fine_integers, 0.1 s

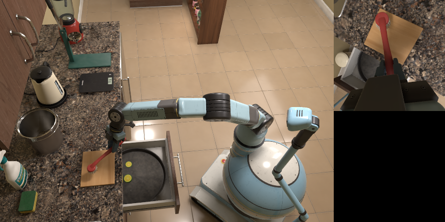R 646 646 1019, -1 38 -92, 99 -13 -6, 24. Camera 19 1040 2237, 36 -49 -79, -78 -62 2
64555,64613,101852,-21258,-18498,-3517,2385

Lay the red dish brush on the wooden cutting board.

65949,67185,99647,-19513,-18819,-4571,0
